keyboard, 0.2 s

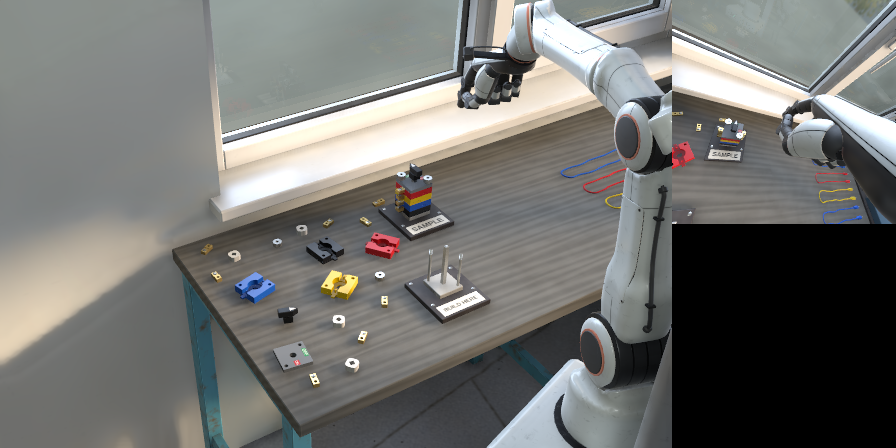R 302 856 1540, -4 100 -2, -14 1 99, 0, tips 47 111 134, 41 156 173, 8 57 91, -14 54 84, -31 53 77. Base. Camera 1128, 0 59 81, 100 0 0

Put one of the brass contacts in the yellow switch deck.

> a34 f21 w3 e9 j1
